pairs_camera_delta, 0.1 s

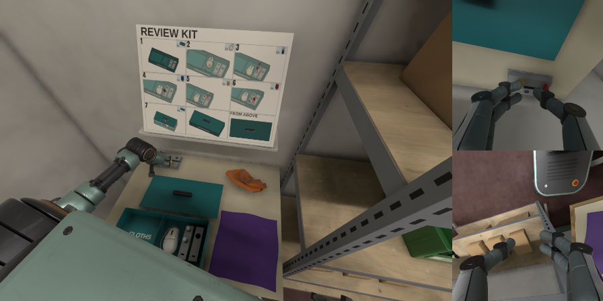R 304 474 538, 11 52 85, -91 -29 30, 39, tips 0 -29 146, 12 27 147, -12 27 147. L -309 61 858, -1 27 96, -100 -1 -1, 17, tips 0 17 146, 12 -16 146, -12 -16 147. Base. Head 22 50. Camera 1596, 0 -64 -77

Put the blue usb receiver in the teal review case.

R: position x=+0 y=+0 z=+0 thumb thumb_x=+0 thumb_y=+0 thumb_z=+0 index index_x=+0 index_y=+1 index_z=+0 middle middle_x=+0 middle_y=+1 middle_z=+0 | L: position x=-21 y=-32 z=+38 rotation rx=+0.4 ry=-5.8 rz=-7.5 grip=+1 thumb thumb_x=+0 thumb_y=+0 thumb_z=+0 index index_x=+0 index_y=+0 index_z=+0 middle middle_x=+0 middle_y=+0 middle_z=+0 | base forward=+0 left=+0 turn_left=+0.0
